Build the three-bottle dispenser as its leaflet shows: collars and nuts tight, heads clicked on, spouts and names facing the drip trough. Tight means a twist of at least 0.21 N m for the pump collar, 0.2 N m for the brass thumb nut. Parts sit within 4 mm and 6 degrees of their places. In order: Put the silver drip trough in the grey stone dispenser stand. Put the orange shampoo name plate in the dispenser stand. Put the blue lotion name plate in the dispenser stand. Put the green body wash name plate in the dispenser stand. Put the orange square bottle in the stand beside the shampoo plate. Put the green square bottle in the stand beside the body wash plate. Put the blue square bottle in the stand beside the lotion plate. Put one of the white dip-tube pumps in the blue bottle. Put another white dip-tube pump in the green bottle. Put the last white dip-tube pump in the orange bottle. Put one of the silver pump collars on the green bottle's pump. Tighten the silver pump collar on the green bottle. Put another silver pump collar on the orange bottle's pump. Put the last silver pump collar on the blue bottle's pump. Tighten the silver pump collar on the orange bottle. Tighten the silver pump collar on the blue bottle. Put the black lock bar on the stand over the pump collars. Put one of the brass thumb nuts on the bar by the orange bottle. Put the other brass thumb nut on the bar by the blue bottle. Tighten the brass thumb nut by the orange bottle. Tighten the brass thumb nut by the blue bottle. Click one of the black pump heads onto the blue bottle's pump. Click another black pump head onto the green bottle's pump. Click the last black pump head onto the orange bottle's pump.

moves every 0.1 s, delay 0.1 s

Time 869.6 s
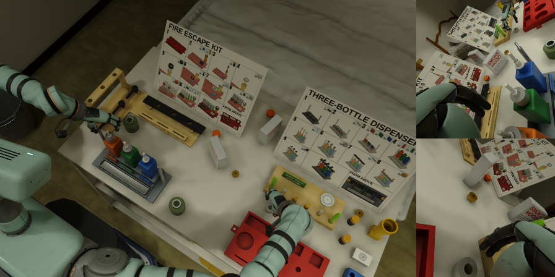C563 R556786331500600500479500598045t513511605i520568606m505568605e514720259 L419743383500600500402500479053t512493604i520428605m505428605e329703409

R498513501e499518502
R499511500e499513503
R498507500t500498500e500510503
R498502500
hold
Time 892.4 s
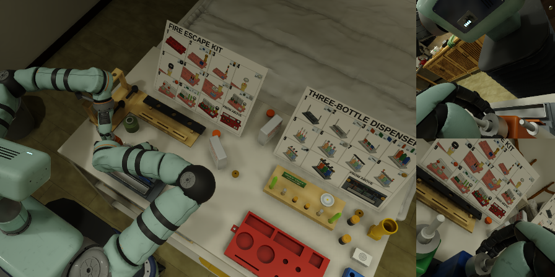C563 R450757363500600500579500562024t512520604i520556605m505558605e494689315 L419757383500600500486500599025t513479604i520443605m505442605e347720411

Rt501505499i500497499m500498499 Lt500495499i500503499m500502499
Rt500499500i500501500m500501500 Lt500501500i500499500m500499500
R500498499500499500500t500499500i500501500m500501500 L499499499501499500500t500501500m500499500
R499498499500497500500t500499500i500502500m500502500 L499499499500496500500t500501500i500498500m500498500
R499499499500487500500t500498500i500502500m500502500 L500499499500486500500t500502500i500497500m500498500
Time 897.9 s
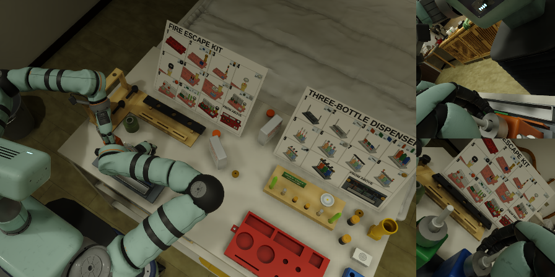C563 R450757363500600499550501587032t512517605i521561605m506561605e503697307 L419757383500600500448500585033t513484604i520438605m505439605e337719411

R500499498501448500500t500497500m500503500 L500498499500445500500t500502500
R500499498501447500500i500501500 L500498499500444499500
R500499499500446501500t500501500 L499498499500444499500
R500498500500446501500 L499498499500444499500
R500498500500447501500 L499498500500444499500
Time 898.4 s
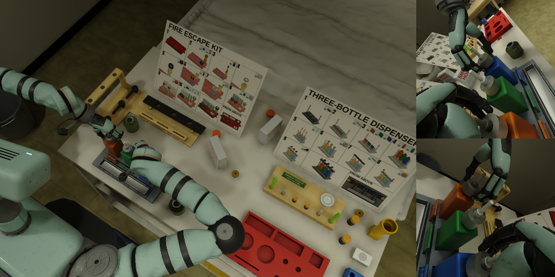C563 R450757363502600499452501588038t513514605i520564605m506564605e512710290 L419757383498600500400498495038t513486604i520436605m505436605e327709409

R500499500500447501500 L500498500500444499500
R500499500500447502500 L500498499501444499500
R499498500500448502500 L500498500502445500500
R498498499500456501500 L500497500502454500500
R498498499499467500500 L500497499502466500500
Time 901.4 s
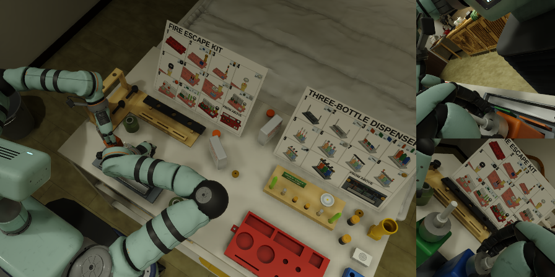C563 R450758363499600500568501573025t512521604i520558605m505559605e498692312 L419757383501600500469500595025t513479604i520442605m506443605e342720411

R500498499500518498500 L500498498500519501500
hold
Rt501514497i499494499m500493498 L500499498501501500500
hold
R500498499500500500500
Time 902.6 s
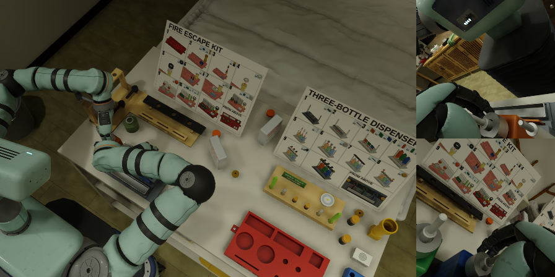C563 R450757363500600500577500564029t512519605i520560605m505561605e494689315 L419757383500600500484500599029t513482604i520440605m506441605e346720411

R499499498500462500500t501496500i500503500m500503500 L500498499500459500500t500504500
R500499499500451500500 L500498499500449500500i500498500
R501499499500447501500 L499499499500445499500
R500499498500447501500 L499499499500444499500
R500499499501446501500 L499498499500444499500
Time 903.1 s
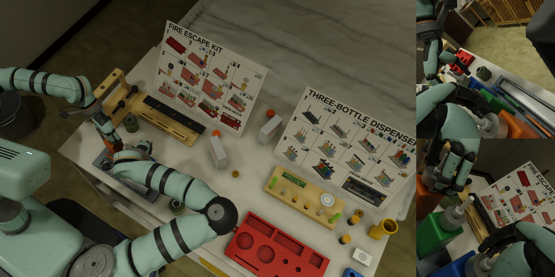C563 R450758363501600498502502600037t513514605i520564605m505565605e510706294 L419758383499600501412498547038t513486604i520436605m506436605e328713410

R500499500501446501500 L499498499500445499500
R500498500500447501500 L500498499500445499500
R500498500500447501500 L500498500500444499500
R500499500500447501500 L500498500501443499500
R499499499500448501500 L500498500501445500500
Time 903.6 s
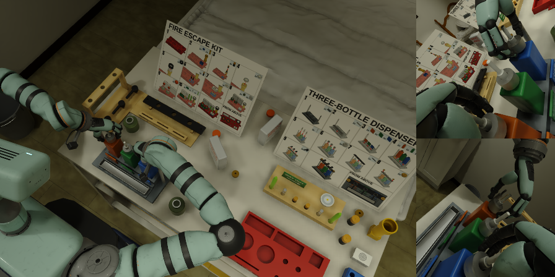C563 R451758363502600500421502562038t513514605i520564605m505565605e512713291 L419758383499600498411499455038t513486604i520436605m506436605e333705410

R498498499499456501500 L500497499502454500500
R498498499499468501500 L500497499502466501500
R498498499499482500500 L499497500502482501500
R498498499500494500500
L498498499501499500500
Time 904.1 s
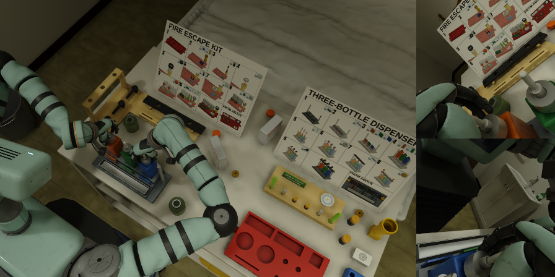C563 R451758363500600500400500496038t513514605i520564605m505565605e508719303 L419757383500600500465500406038t513486604i520436605m506436605e354691405

L499499499
hold
hold
hold
Rt500506500i500496500m500495500 Lt500494500i499505500m500504500
hold
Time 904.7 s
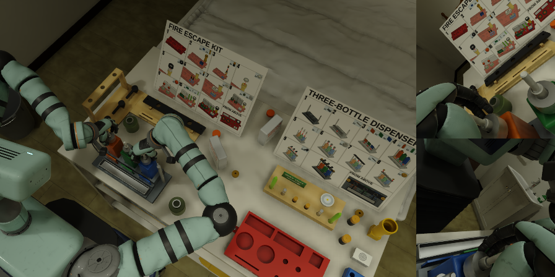C563 R450758363500600500400500496038t513514605i520564605m505565605e508719303 L419757383500600500465500406038t513486604i520436605m506436605e355691405

Rt500506500i500495500m500495500 L499498499499500500500i500505500m500504500
Rt500505500i500496500m500495500 Lt500496500i500504500m500504500
Rt500500499i500496500m500495500 Lt500501500i500499500m500504500
R499499499499502500500t500504499i500499500m500498499 L499499499500502500500i500499500m500504500
R499499499500513500500t501513497i499496499m500496498 L499499499500513500500t500493498i500503499m500502499
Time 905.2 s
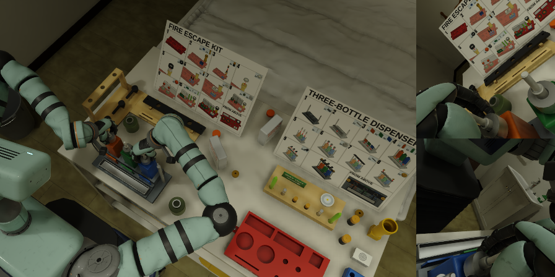C563 R450757363500600500400500496028t513519605i520559605m505559606e508719303 L419757383500600500465500406028t513481605i520441605m506441605e354691405

R499499500500526499500t502521494i499494498m500493497 L499499499500527500500t501484496i499508498m500504498
R499498500500539499500t502522494i499492498m500491497 L499499499500541500500t501483496i499508498m500504498
R499498499500549500500i499491498m500490497 L499499499500551500500t500483496i499508498m499506498
R499499499501552500500 L498499500500556499500t500483495i499510498m499507498
R499499499501553500500t503519494 L499499500500557499500t500482495m500508498
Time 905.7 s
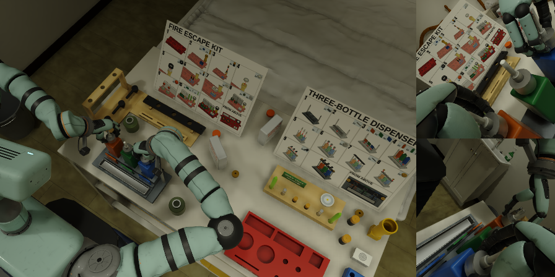C563 R451758363501600499414501551025t512522604i520558605m506559605e511715293 L419758383498600499419498442025t514479604i520441605m505442604e338703410

R499499499501554500500 L500499500500557499500
R500499499501554500500 L500499500499557499500
R500499500501554500500 L500499500499556500500
R499499500501554500500 L501499500499556500500
R499498500500554499500 L500499499499557500500
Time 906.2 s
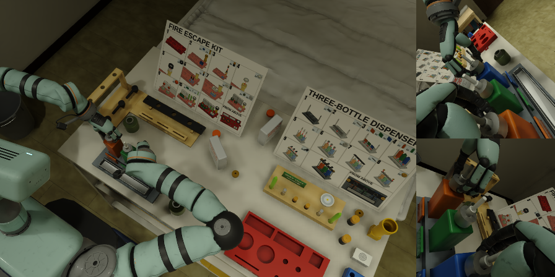C563 R450758363499600499510501600024t512522604i520558605m506559605e508702299 L419758383499600501416498554025t513479604i520441605m505442605e331716411

R499498500500552499500 L500499498499555500500
R499498499500544498500t504519494 L500499498499546500500
R500498499500533498500 L500499498500534501500
R500498499500518498500 L500499497500519501500
hold
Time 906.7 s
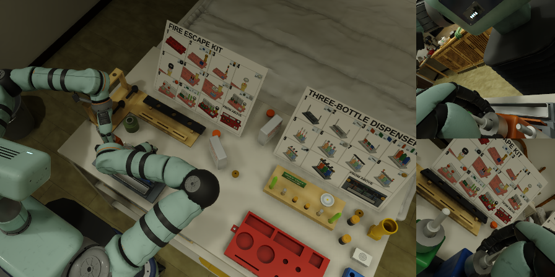C563 R450758363499600501578500563024t512522604i520558605m506559605e494688316 L419758383500600500484500599025t513479604i520441605m505442605e346719411

hold
hold
Rt502510498i499495499m499495498 Lt500491498i499505499m500504499
Rt499500500i500499500m500499500 Lt500501500i500501500m500501500
R499499499500499500500t500499500i500501500m500501500 L499499499500499500500i500499500m500499500
R499499499500497500500t500499500i500502500m501502500 L499499499500497500500t500501500i500498500m500498500
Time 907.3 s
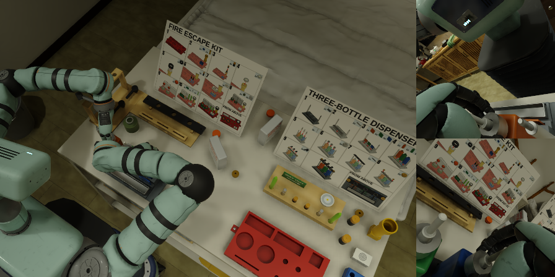C563 R450758363501600500579500561026t513521604i520559605m505559605e493688316 L419758383500600500486500599026t513480604i520441605m505442605e347719411

R500498499500487500500t500499500i500503500m500503500 L500499499500486500500t500501500i500497500m500497500
R500498499500474500500t500498500i500503500m500503500 L500499499501473500500t500502500i500497500m500497500
R500499498500461501500t500495500i500504500m500504500 L500498499501459500500t500504500i500497500m500496500
R500499498500451501500m500502500 L500498499500449500500t500503500
R500499498500447500500 L499498499500445499500
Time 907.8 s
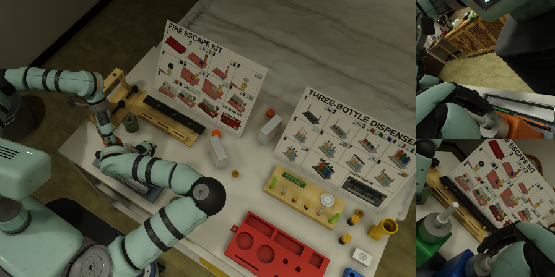C563 R450758363500600499542501591035t512516605i521563605m506564606e506701303 L419758383499600501439499579034t513484604i520437605m505437605e334717411

R500499499500447500500t500499500 L499498499500444499500
R500499499501446501500 L499498499500444499500
R501499500501446502500 L499498499500445499500
R501499500500447501500 L500498499500445499500t500501500
R500498500500447501500 L500498500500444499500
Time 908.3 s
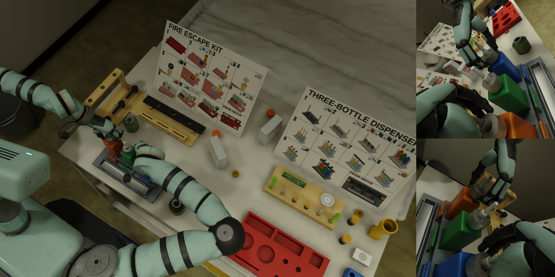C563 R451758363502600499444502583037t512514604i521564605m506564606e512711290 L418758383498600499401498486036t513485604i520436605m505436605e330706409

R499498500500447501500i499500500 L500498500501443499500
R499499500500448501500 L500498500502445500500
R499499499499456501500 L500497500502454500500
R498498499499467501500 L500497500502466500500
R498498499500482500500 L499497499502481501500
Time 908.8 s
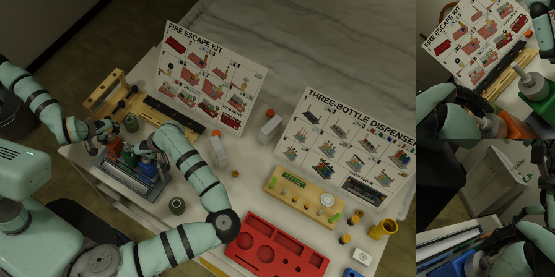C563 R451758363501600500401501512037t512515604i520565605m506564606e509718300 L419758383500600499450499413037t513485604i520436605m505436605e349695407

R498498499 L498498499501494501500
hold
hold
R499499500499500500500t500503500i500497500m500497500 Lt500497500i500503500m500503500
Rt500505500i500495500m500494500 Lt500495500i500505500m500505500
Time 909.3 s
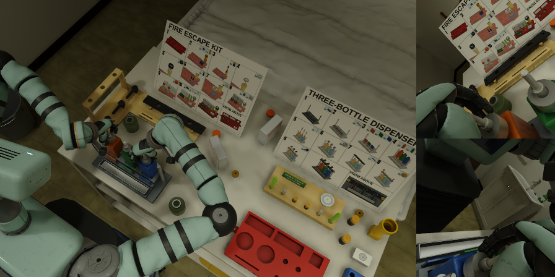C563 R450758363500600500400500496037t512515604i520565605m506564606e508719304 L419758384500600500465500406037t513485604i520436605m505436605e354691405

Ri500495500
Rt500505500i500495500m500494500 Lt500496500i500505500m500505500
Rt500504500i500495500m500494500 Lt500496500i500505500m500505500
R499499499500502500500t500499500i500497500m500499500 L500498499500502500500t500501500i499501500m500505500
R499499499500513500500t501508498i500497499m500497498 L500499499500513500500t500493499i499503499m500502499
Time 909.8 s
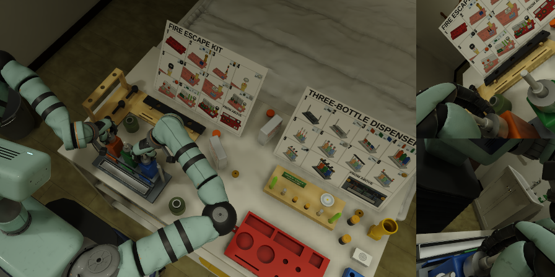C563 R450758363500600500400500496027t512518605i520558606m506557606e508718303 L419758384500600500465500406027t513482605i521442606m505442605e354691405

R500499499500526500500t502517496i499494498m499494497 L499499499500527500500t501485496i499506498m500505497
R499499499500539500500t503523493i499491497m499490496 L499499499500541500500t501478494i499509498m500507497
R499499499501549499500t503520494 L499499499500551500500i499509498m500508497
R499498499501553499500t503520494i499490497m500489496 L498499499500556500500t500480494i498510497m500509497
R499498499501553500500 L498499499499557499500i498511497
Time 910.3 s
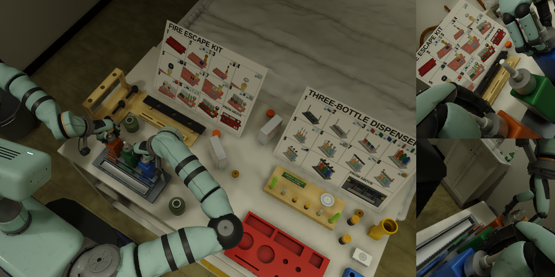C563 R451758363502600499420502560024t512521604i520558605m505557605e512712291 L419758383498600500413498451025t514479604i520442605m505443605e333706410

R499499499501553501500 L499499500499557499500
R499499499501554500500 L500499501499556499500
R499499500501554500500 L501499501499556499500
R499498500501555500500 L500499500499557500500
R499498500500555499500 L500499498499557500500
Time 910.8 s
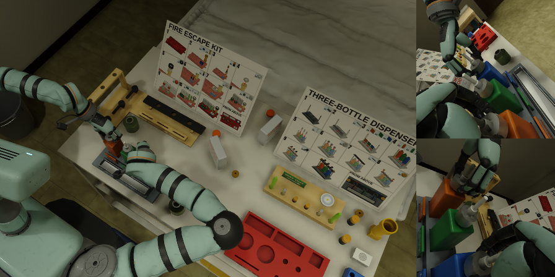C563 R450758363499600499509501600024t511520604i520557605m506557605e508702299 L419758383499600501416499554025t513479604i520443605m505443605e331715410

R499498500500552498500 L500499498499555500500
R499498499500543498500 L499499498499546500500
R499498499501533498500t505520494 L500498498500534501500
R500498499500519498500 L500498498501519501500
R500498499500506499500
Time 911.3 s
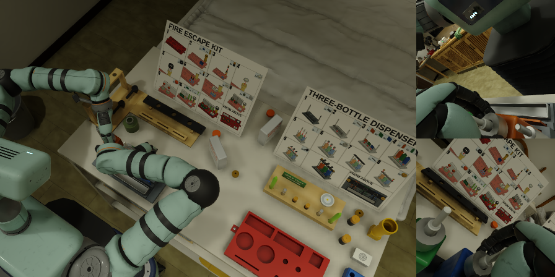C563 R450758363500600500576500565024t511520604i520557605m506557605e495689315 L419758383500600500481500598025t513479604i520443605m505443605e345719411

L500498498500501500500
hold
hold
Rt502516496i499492499m499493498 Lt500485496i499508498m500507498
R499498499500499500500t501505499i500497499m500497499 L499499499500499500500t500495499i500503499m500503499
Rt500499500i500501500m500501500 Lt500501500i500499500m500499500
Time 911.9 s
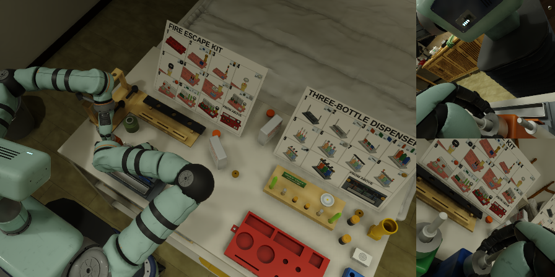C563 R450758363500600500579500561025t513520604i520558605m506557605e493688316 L419758383500600500486500599025t513480604i520443605m505443605e347719411

R500499499500497500500t500499500 L500498499500497500500t500501500
R500499499500487500500t500499500i500502500m500502500 L500499499500486500500t500501500i500498500m500498500
R499498499500474500500t500498500i500502500m500502500 L499499499500473500500t500502500i500497500m500498500
R499499498500461500500t500495500i500505500m500506500 L499499499501459500500t500504500i500495500m500495500
R500499498500452501500t500496500 L500498499501449500500t500504500e464487498
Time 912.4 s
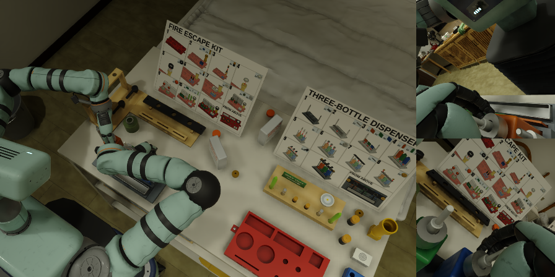C563 R450758363500600499564500577030t513518605i521560605m506559605e498693312 L419758383500600500464500593030t513482604i520440605m505440605e341719411

R500499498500448501500 L500498499500445499500
R501499499501446501500i500501500 L499498499500444499500t500501500
R501499500501446501500t500501500 L499498499500444499500
R500498500501446501500t500501500 L499498499500444499500
R500498500500446501500 L500498499500444499500
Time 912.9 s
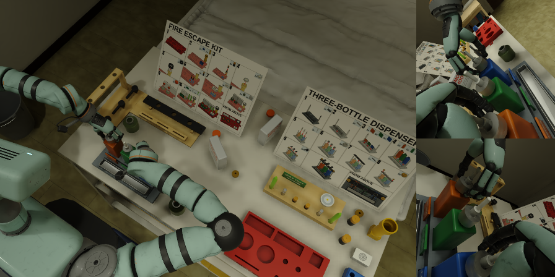C563 R450758363501600499472502596038t513514605i520564605m506564605e511708291 L419758383498600501401498517038t513486604i520436605m505436605e327709409

R500498500500447501500 L500498500500444499500
R499499500500447502500 L500498500501444499500
R499499500500448502500 L500498500501445500500
R499498499500456501500 L500498500502454500500
R498498499499468501500 L500497499502466500500
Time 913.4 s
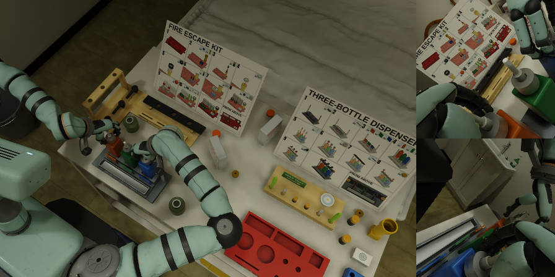C563 R451758363500600500402500519037t513515605i520564605m506564605e509718300 L419758383500600498444498417038t513486604i520436605m505436605e349694407

R498497499499483500500 L499497499502482500500
R498498499500494499500 L498498499501494501500
hold
hold
Rt500503500i499497500m500497500 Lt500497500i500503500m500503500
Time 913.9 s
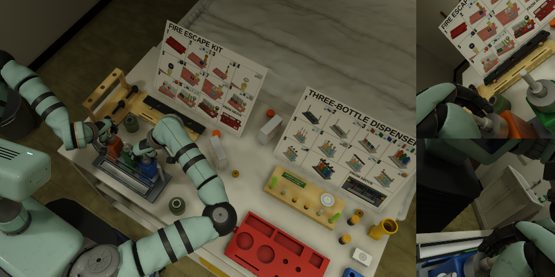C563 R450758363500600500400500496037t513515605i520564605m506564605e508718303 L419758383500600499465499406038t513486604i520436605m505436605e355690405

Rt500505500i499495500m500495500 Lt500495500i500505500m500505500
Rm500495500 Lt500495500i500505500
Rt500505500i500495500m500495500 Lt500495500i500505500m500505500
Rt500501500i500495500m500495500 Lt500496500i500505500m500505500
R499499499500502500500t500499500i500498500m500499500 L499499499501502500500t500501500i500501500m500503500
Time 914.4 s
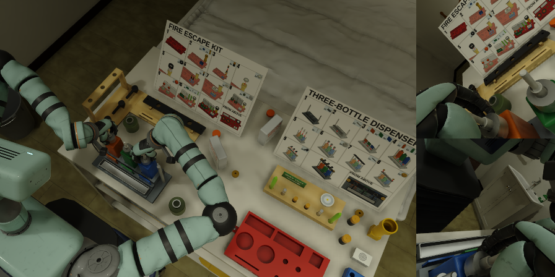C563 R450758363500600500400500496028t513518605i520559605m506559606e508718303 L419758383500600500465500406028t513482605i520442606m505442605e355690405

R499499499500513500500t500508498i500498499m499497498 L500499499501513500500t500493498i499503499m500502499
R499499500500526500500t501517496i499495499m499494498 L500499499500527500500t501484496i499506498m500505497
R499499500500539500500t502523494i499492498m499491497 L499499499499541500500t501478494i499509498m500508497
R499498499500549500500t502520494m500490497e509482472 L498499500499552500500i499509498m500509497
R499499499500552500500t502520494i499490497m500489496 L498499500500556500500i498510497
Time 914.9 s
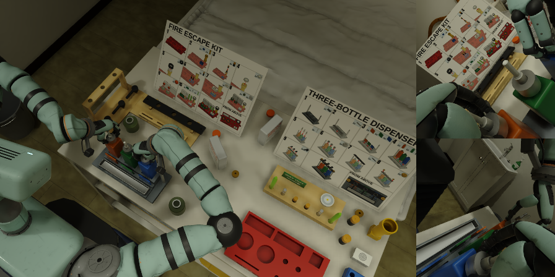C563 R451758363501600499409501542025t513521604i520558605m505559605e511716296 L419758383499600500425499434025t514479604i521442605m505442605e344698409

R499499499501553500500m500488496 L499499500500557499500i498511497m499510496
R500499499501554500500 L500499500499557499500
R500499499500554500500t503520494i499491498 L500499500499556499500m500510497
R499498500500554500500 L500499500499556499500
R499498500501554499500 L500499500499556500500
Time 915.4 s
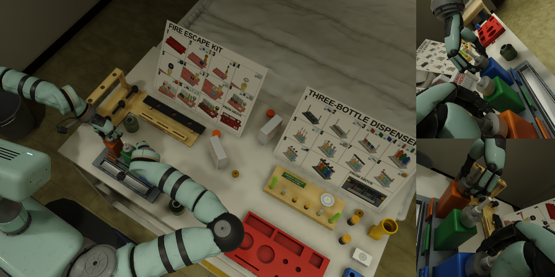C563 R450759363500600498489502599024t512521604i520557605m506558605e511705292 L419758383499600501406498535025t513479604i520442605m505443605e327710409

R500498500501554499500 L500499499499557500500
R500498500500552498500 L500499498499556500500
R499498499500544498500 L500499497499546500500
R499498499500533498500 L500499498500534501500
R500498499500518498500 L500499498501519501500t497480494m500508497
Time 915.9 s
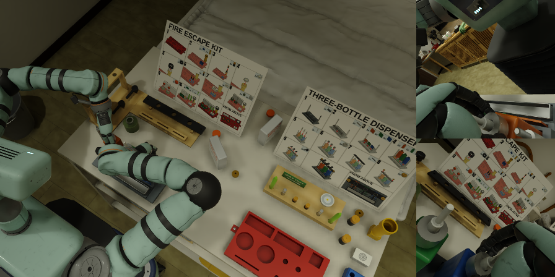C563 R450759363499600500576501565024t509521604i521556605m506559606e494688315 L419758383500600500480500598024t518480604i520442605m505444605e345718411

R500498498500506499500t508520494 L499499498500507500500t494480494
hold
R500498499t511520494 Lt492480494
Rt508515496i498494498m499491497 L500499499500499501500t496485496i500508498m500505498
R500498499500495500500t503505499i499498499m500497499 L500499499500495500500t498495499i500503499m500502499
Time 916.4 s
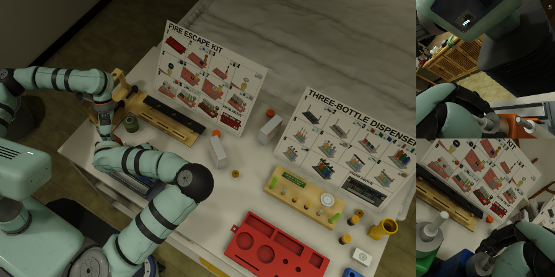C563 R450759363500600500579500562024t509521604i521556605m506559606e493687316 L419758383500600500486500599024t518480604i520442605m505444605e347719411

R500498499500489500500t499500500i500501500m500501500 L499499499501490500500t500501500i500499500m500499500
R500498498500487500500t499499500i500501500 L499499498501487500500t500501500m500499500
R500498498500487500500t499499500i500502500m500502500 L499499498500487500500t500502500i500498500m500498500
R499499499500487500500t500498500i500502500m500502500 L499499499499487500500t500502500i500497500m500498500
R499499500500486500500t501495500i500506500m500506500 L500498500500486500500t500504500i500495500m500494500
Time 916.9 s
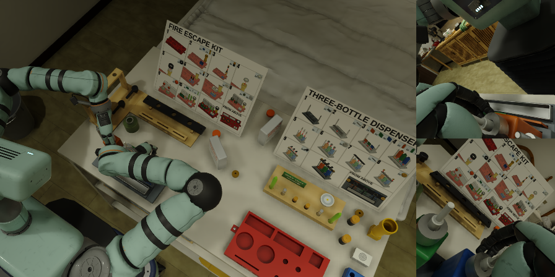C563 R450758363500600500562500579029t508518604i521559605m506561606e499692311 L419758383499600500463500593030t518483605i520440605m505441605e341718411

R500499499500483500500t503495500m500504500 L500498500500483500500t497504500
R500499499500480500500t503497500i499504500m500502499 L500499499500480499500t496502500e485495499
R500499499500481500500t503499500 L500499499500481499500t496501500
R500498498500486500500 L499498499500486500500t497500500
R499499499500493501500 L499499499500493500500t498500500
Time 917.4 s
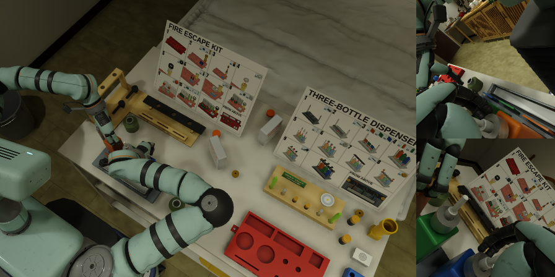C563 R450758363501600499535500594037t511514604i520564605m506565605e504698304 L419758383500600500436500577037t515486605i520436605m505436605e335716411

R499499500501498501500t501500500
hold
R500499499500500500500
hold
R499498498
Rt500503500i500498500m500498500 Lt500497500i500503500m500502500
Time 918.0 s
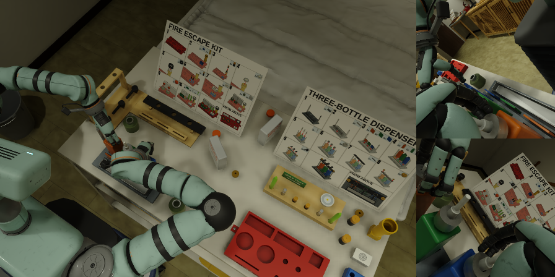C563 R451758363500600500531500595037t512514604i520564605m506565605e506699302 L419758383500600500434500575038t513486605i520436605m505436605e334716411

Rt500505500i500495500m500496500 Lt500495500i500505500m500504500
Lm500504500
Rt500504500i500496500m500496500 Lt499495500i500505500m500504500
Rt500504500i500496500m500496500 Lt499495500i500505500m501504500
Rt500499500i500501500m500496500 Lt500501500i501500500m501504500
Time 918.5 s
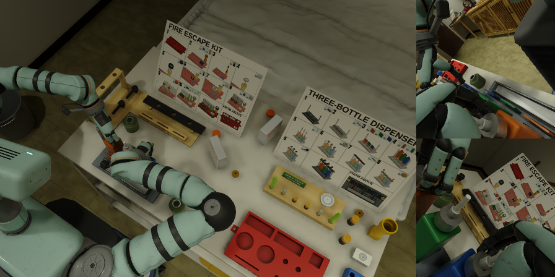C563 R450758363500600500531500595029t512518604i520560605m506561605e506699302 L419758383500600500434500575029t513482605i520440605m505440605e334716411

Ri500501500m500498500 Lt500498500i500501500m501500500
R500499499500503500500t501512498i499495499m499496499 L500498499500503500500t501486497i499506499m500504499
R500499499500506500500t502524493i498489497m499492497 L500498499500506500500t502475492i498511497m499509496
R499499499500509500500t502520495i499491498m499493498 L499498499500509500500
R499498499500511500500t502519494i499490498m500492497 L499499499500511500500t502477493i498513496m499512496
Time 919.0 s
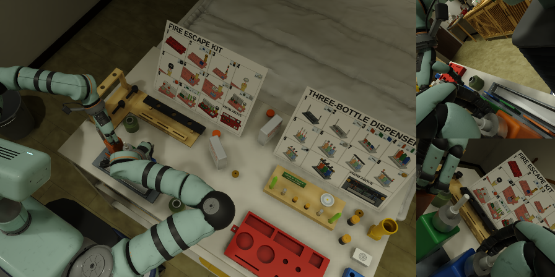C563 R450758363500600500537500593025t512521604i520558605m505558605e504698304 L419758383500600500439500579025t513479604i520442606m505442605e335716411

R499498499500512500500t503520493i499489497m500490496 L500499499500512500500t502478493i498514496
R499499499500513499500t504522493i498488497 L500498499500512500500
R500499499500513499500t505525491i498487496m499488495 L499498499501512500500t500475491i499515496m500511496
R500498499500512500500t507528490i498486496m499487495 L499498498501512500500t499472489i499516495m500512495
R500498499500512500500t509529489m499486495 L500498498500512500500t498469488i498517495m500513495
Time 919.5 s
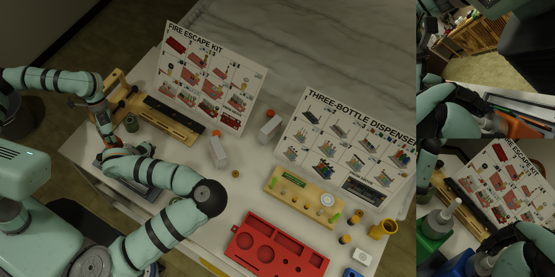C563 R450758363500600500556500583024t508521604i520557605m506559605e500694309 L419758383500600500456500590024t517479605i520442605m504444605e339718411

R500498498500513500500 L500498498500513500500t496470488
R500499498500513500500t511529489 L499498498500513500500
R500499499500512500500 L499498498500512501500
R500498498500510499500 L500499498501510501500t493471487
R500498498500508500500 L500499498501508500500
